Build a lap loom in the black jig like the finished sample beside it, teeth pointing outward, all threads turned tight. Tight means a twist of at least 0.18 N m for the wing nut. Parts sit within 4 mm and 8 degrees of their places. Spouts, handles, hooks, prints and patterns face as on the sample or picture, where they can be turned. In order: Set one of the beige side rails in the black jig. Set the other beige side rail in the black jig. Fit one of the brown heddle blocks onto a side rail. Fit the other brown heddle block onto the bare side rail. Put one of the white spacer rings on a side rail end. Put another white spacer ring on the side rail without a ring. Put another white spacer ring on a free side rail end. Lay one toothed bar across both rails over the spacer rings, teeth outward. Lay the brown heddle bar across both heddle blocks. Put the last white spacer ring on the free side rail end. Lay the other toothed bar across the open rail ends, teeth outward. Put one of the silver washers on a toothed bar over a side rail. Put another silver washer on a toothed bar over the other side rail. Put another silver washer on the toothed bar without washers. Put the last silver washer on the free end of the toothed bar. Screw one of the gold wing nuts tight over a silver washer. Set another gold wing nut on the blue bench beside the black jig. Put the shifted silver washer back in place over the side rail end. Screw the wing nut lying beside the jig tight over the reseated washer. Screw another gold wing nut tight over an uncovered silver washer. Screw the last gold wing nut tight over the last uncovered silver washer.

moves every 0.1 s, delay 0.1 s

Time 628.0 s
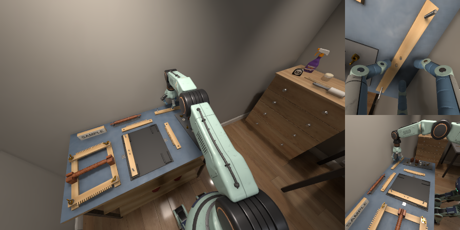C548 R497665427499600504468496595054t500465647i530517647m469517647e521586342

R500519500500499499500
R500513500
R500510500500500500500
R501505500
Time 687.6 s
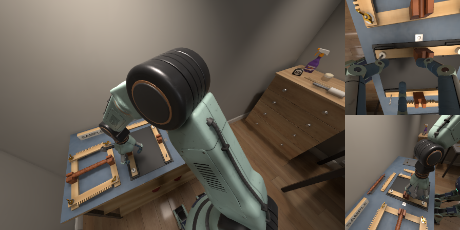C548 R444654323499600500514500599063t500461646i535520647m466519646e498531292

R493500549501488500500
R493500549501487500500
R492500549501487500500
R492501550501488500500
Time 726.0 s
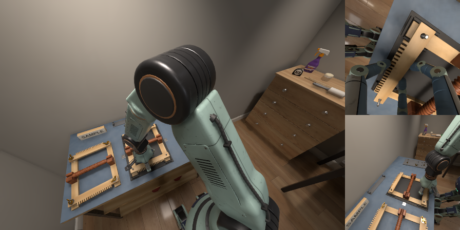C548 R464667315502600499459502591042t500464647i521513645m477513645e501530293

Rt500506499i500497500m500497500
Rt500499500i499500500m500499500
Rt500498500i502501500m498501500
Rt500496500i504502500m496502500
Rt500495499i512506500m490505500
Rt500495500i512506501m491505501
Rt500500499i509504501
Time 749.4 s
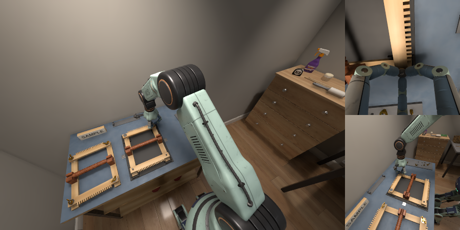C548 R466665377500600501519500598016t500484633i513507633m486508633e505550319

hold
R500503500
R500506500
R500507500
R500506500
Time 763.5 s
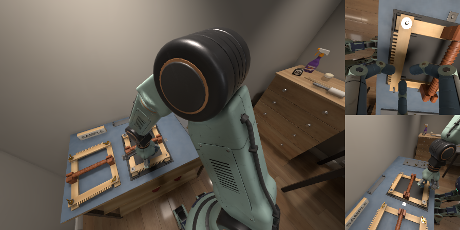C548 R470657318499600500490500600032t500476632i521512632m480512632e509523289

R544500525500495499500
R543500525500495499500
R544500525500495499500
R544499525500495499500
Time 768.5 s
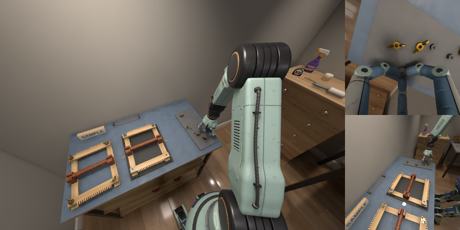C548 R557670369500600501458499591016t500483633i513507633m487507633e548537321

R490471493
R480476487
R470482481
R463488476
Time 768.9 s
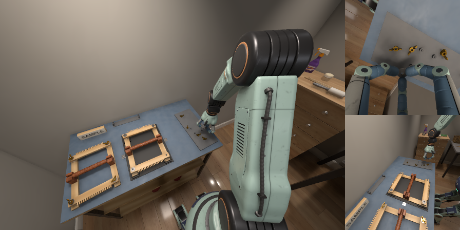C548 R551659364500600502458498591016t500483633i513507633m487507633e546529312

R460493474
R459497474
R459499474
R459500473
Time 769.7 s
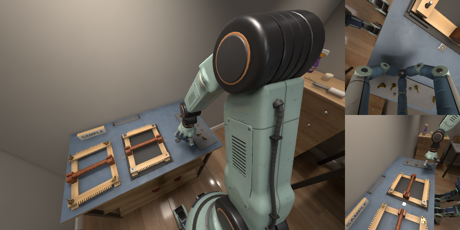C548 R516656342500600502458499591016t500483633i513507633m487507633e531520297

R459499474
R460500474
R463503476
R468505479
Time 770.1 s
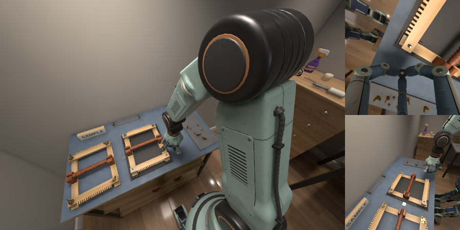C548 R499656330500600502458498591016t500483633i513507633m487507633e525519292

R478508486
R488510493
R496507498
hold
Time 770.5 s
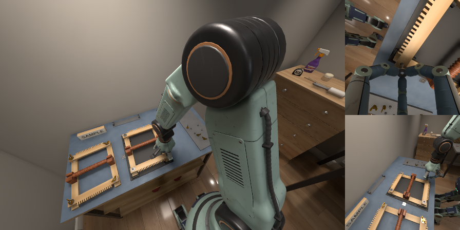C548 R490660325499600501458499591016t500483633i513507633m487507633e519521292

R500500500
hold
hold
R500504501
R500508501
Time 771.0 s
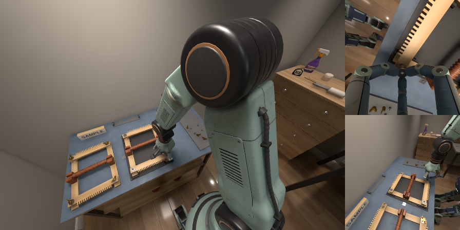C548 R490660325499600501458499591016t500483633i513507633m487507633e519521293

R500509500
R500508500500500499500
R500507500
R500505500
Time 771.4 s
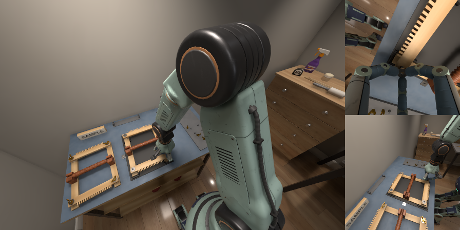C548 R490663325500600501458499591016t500483633i513507633m487507633e517523295

R500503500
hold
hold
hold
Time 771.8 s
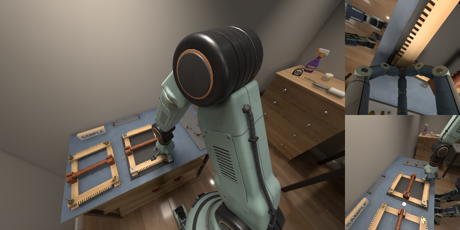C548 R490665325500600501458499591016t500483633i513507633m487507633e516524296

R500503500
R500506500
R500507500
R500506500
R500504500
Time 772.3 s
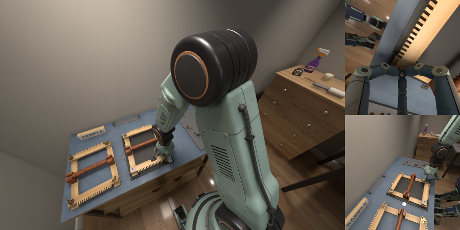C548 R490667325500600501458499591016t500483633i513507633m487507633e515525297

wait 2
Rt500502499i496498498m504498498
Rt500501499i499499499m502499499
Rt500499500i501501500m499501500
Rt500496500i503502500m497502500
Rt500494500i505503500m495503500
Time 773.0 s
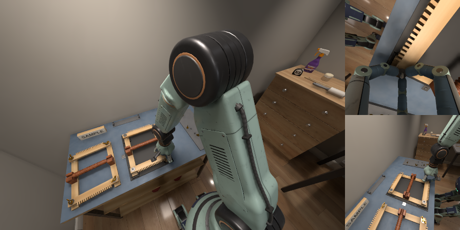C548 R490668325500600501458499591016t500483633i514508633m486508633e514526298

Rt500494500i507504500m493504500
hold
hold
hold
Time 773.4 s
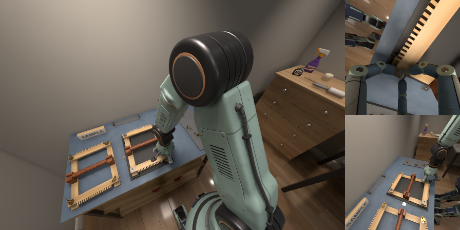C548 R490668325500600501458499591030t500477633i520511633m480511633e514526298

hold
R500499500
R500493500
R501486500500499500500
R504481501500497500500
R508479504500492500500
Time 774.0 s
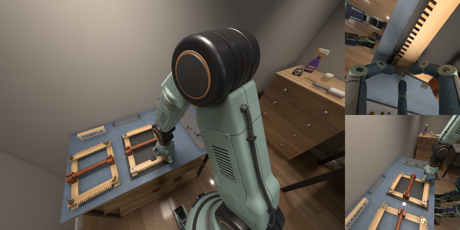C548 R490665325500600501458499591032t500476633i521512633m479512633e516524296

R517483510499482500500
R528488515499471500500
R537494518500463500500
R542498521500457500500
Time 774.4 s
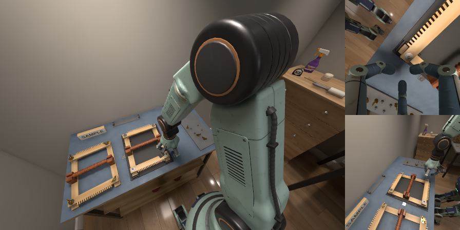C548 R498657329499600500436499577032t500476633i521512633m479512633e523520293

R544500522500455500500
R543501522500455499500
R543501522501455499500
R544501522501454499500
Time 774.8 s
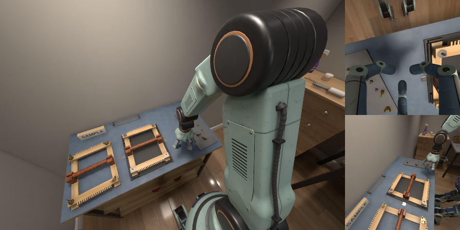C548 R516657338499600500403499522032t500476633i521512633m479512633e531520296

R544500522500454500500
R544501522500454500500
R543504522501455499500
R541507520501457499500
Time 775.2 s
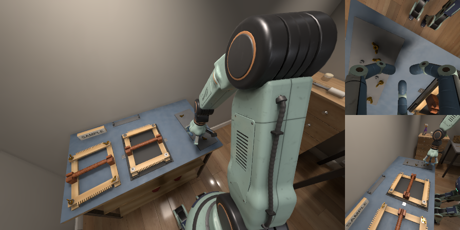C548 R535657348499600500410499456032t500476633i521512633m479512633e538521301

R534514517501465500500
R525520513501474500500
R514520507501484499500
R506517503501493499500
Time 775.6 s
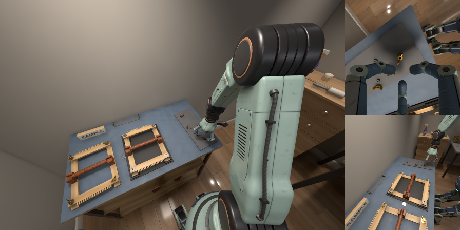C548 R550663355498600501444500417032t500476633i521512633m479512633e544526309

R502510501
hold
R500500499500500500500
hold
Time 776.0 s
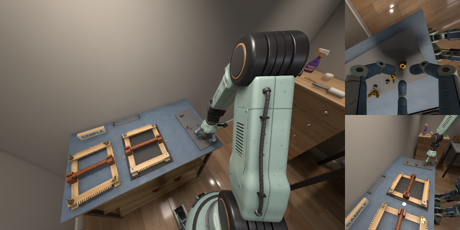C548 R552667356499600501450501414032t500476633i521512633m479512633e545529313

hold
R500505501
R500510501
R499514500500499499500
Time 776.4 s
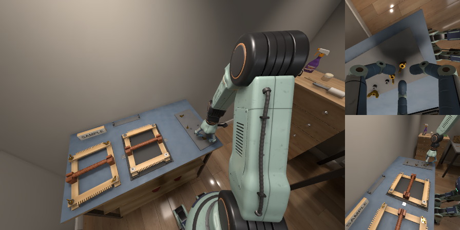C548 R552668356499600501450501414032t500476633i521512633m479512633e545530313

R499515500
R500513500500499500500
R500510500
R500506500
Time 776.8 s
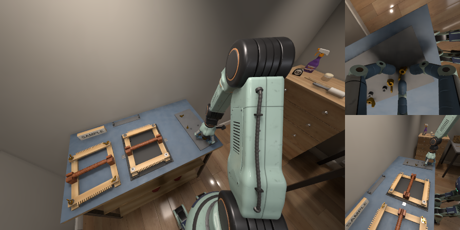C548 R552674356500600501451501413032t500476633i521512633m479512633e545533318

hold
hold
hold
Rt500506500i496498500m505498500
hold
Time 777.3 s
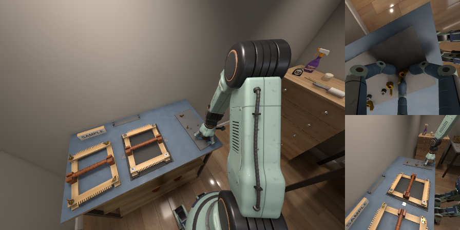C548 R552675356500600501451501413032t500476633i521512633m479512633e545534319

Rt500506500i496498500m505498500
Rt500504500i496497500m505497500
Rt500503500i496497500m504497500
Rt500503500i496497500m504497500
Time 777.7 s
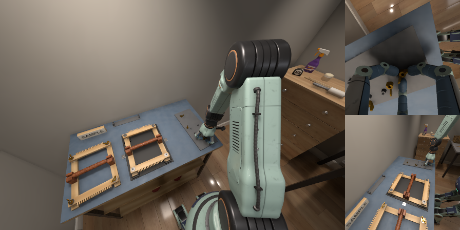C548 R552675356500600501451501413019t500483633i516509633m485509633e545534319

Rt500504500i495498500m505497500
Rt500502500i495498500m505497500
Rt500499500i495497500m500500499
Ri495497499m499500499
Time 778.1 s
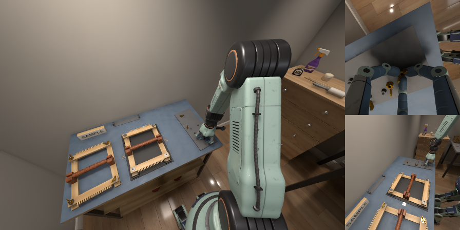C548 R552675356500600501451501413011t500486633i511507633m489507634e545534319

Rt500503498i498498498m503498498
Rt500506497i497497496m507496496
Ri498498497m506496497
Ri497498497m505496497
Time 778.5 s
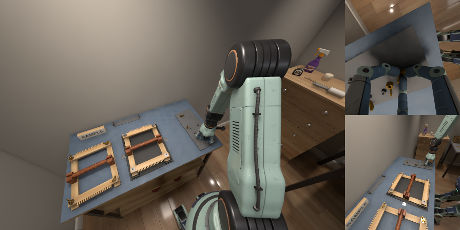C548 R552675356500600501451501413009t500486633i510506632m490507632e545534319

R500497500i496498497
R500491500m505495496
R500482500i498498499m504495497
R500472500i497498498m504495496
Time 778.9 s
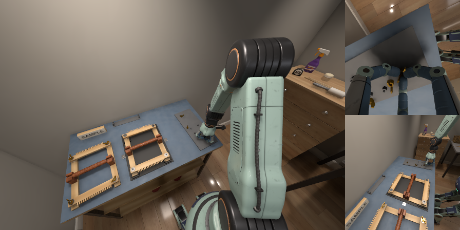C548 R552673356500600501451501413008t500486633i509506632m491507633e545533317

R496467500500499500500t500505497i497497498m505494496
R489469500500497500500
R476475500499493500500m505494495
R462481501499489500500t500506496i496497497m505493495
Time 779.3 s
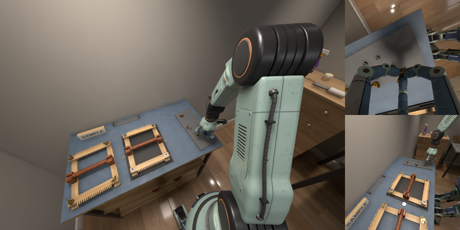C548 R548660356500600501454501411008t500486633i509506632m491506633e544526308

R453488501500487500500
R449494501500486500500
R448497501500486500500m506493494
R448499501500486501500m506492494
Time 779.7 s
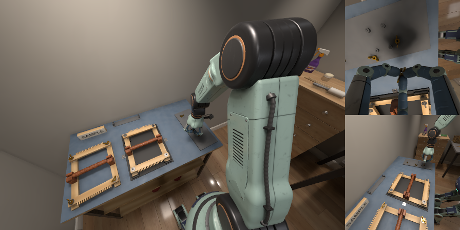C548 R528655356500600501472501404008t500486633i509506632m491506633e536523304

R448500501500486501500
R448500500500486501500
R448500500500485501500
R448500501500485501500
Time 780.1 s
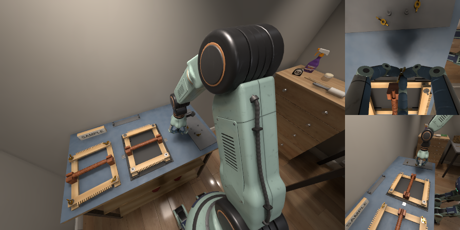C548 R505655356500600501493501400008t500486633i509506632m491506633e527525304

R448501501500486500500
R448500501500486501500
R448500500500486501500
R449500500500486501500
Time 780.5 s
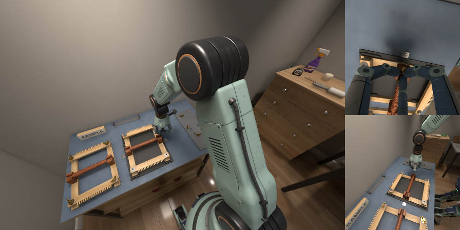C548 R482655357500600501515501401008t500486633i509505632m491506633e517530305

R447500501500486501500
R448500501500486501500i497497498m506491493
R448500501500485500500
R448500500500485500500
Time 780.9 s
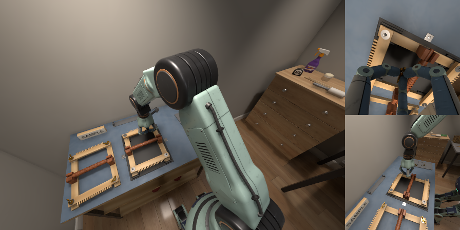C548 R460655357500600501536501407008t500486633i509505632m491506633e506536306

R447500500500486501500
R448500501500486501500
R451501501500486501500
R453503500500487501500
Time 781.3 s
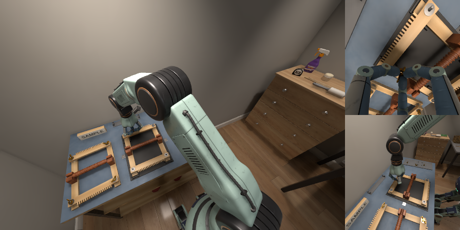C548 R437654357500600500555500417008t500485633i509505632m490506633e494546307

R464507500500491501500
R478510500500494501500
R490509501
Ri498498499
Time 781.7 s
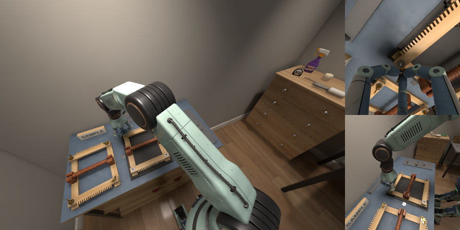C548 R424658357499600500565500424008t500485633i509505632m490506633e486556308

R499501500
hold
Ri499498499m505493494
R501503500t500505497i500499500m504494496
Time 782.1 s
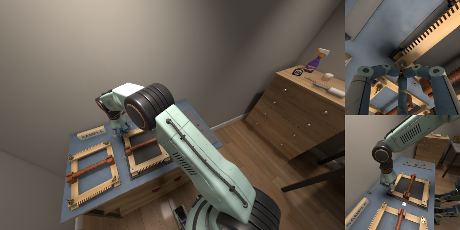C548 R423658357499600500565501424008t500485633i509505632m490506633e485558308

R502508499
R502511498500499499500t500506496
R501511499i499498499
R500510500501500500500
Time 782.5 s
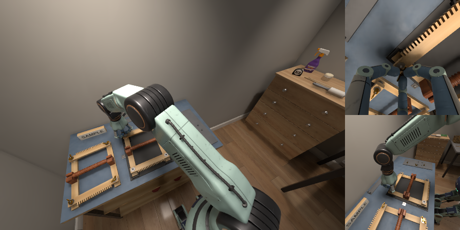C548 R424661357500600500566500425008t500486633i510506633m491506632e484559309

R501513500i498497499
R501514500i498496499m505493496
Ri494495495m507495495
Ri494496495
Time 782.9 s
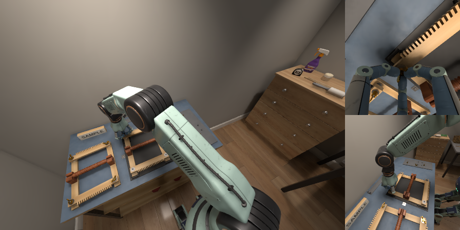C548 R424664357499600501566501424008t500485632i509506632m491505632e484559309

Rm507496496
hold
R501504501499505500500
R501504501499515500500
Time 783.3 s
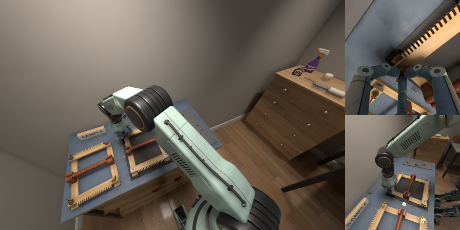C548 R423664357499600501565501424008t500486632i509507632m491505632e484560309

R501504501500529500500
R501504501500543499500
R501504501500552499500
R501504501500555500500
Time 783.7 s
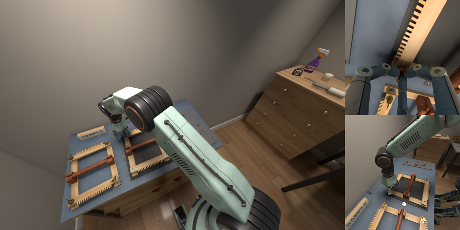C548 R423664357499600501521501402008t500486632i509507632m491505632e483560309

R501504501500556500500
R502504501500556500500
R502504501500555500500
R502504501499556500500
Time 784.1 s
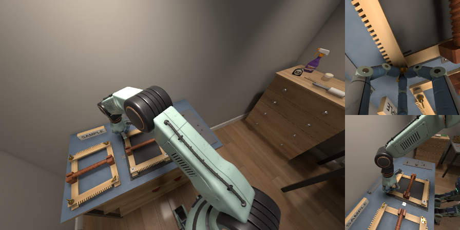C548 R423664357499600501444501417008t500486632i509507632m491506632e483560309

R502504500499556500500
R502504500500556500500
R502505499500556499500
R502504499500556500500
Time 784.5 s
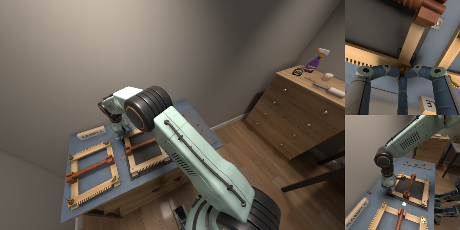C548 R423664357499600501401499485008t500486632i509507632m491506632e484560309

R502504499500556500500
R502504499499556500500
R502504499499556500500
R502504499500557500500
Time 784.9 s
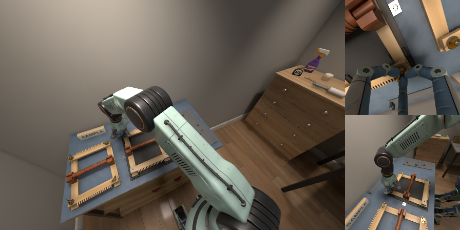C548 R423664357499600501421499562008t500487632i510507632m491506632e483561309

R501504499500556499500
R501504499500555500500m506494495
R501504499500555500500
R500504499500556500500
